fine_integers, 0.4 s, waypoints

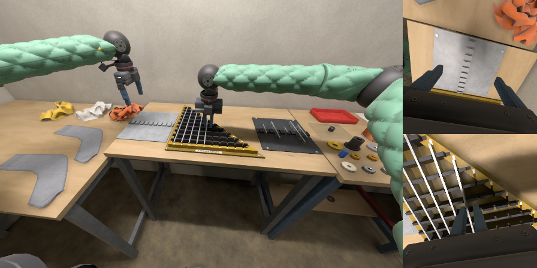R 653 37 59, 0 0 -100, 0 -100 0, 15. L 716 393 147, 0 0 -100, 100 0 0, 110. Base. Head 6 39. Camera 147 13 415, 77 8 -63, 11 -99 0
65344,3671,5920,31367,5,26,1522,71586,39311,14743,22151,22231,-38,11000,0,0,0,1084,6729

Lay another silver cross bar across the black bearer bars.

67679,-10025,7194,31369,6,24,1522,71587,39204,14780,22161,22238,-19,11000,-2,-3,-2,1075,6728
